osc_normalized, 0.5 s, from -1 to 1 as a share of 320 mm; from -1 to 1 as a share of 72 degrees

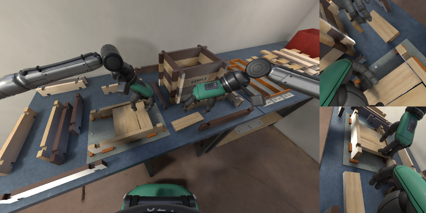R 420 -144 76, 2 9 -100, 13 99 9, 62, tips 15 9 125, 24 85 126, 6 85 126, -10 40 66, -21 40 59. L 437 78 69, -9 25 -96, -32 91 26, 34, tips 15 -22 124, 23 -71 125, 6 -70 125, -10 -40 66, -21 -39 60. Base. Head 0 41. Camera 147 0 421, 65 0 -76, 0 -100 0

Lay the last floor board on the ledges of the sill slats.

[-0.018, 0.038, 0.000, -0.048, 0.030, -0.599, -0.18, 0.000, 0.007, 0.000, 0.000, -0.005, -0.001, 0.000, -0.004, 0.000, 0.000, 0.000, 0.000, 0.000, 0.000, 0.000, 0.000, 0.000, 0.000, 0.000, 0.000, 0.000, 0.38, 0.000, -0.003, 0.000, 0.000, 0.000, 0.000, 0.000, 0.000, 0.000, 0.000, 0.000, 0.000, 0.000, 0.000, 0.000, 0.000, 0.000, 0.000, 0.000, 0.000]
